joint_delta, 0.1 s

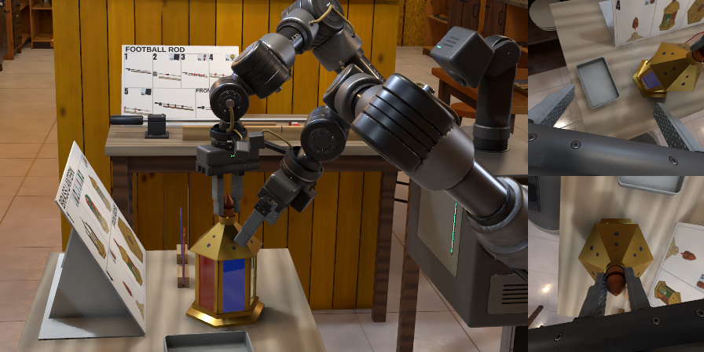R joints 141 8 -128 97 -55 46 -117, 511 -112 1037, 0 0 -100, 92 40 0, 26. L joints 129 26 -93 126 -70 6 -15, 480 79 1064, 46 -28 -84, -53 -85 0, 110. Torso joints 605. Camera 684 1446 1559, -15 -95 -28, -99 15 3

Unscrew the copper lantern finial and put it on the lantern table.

R517488467504545511217514 L499500500500500499500500
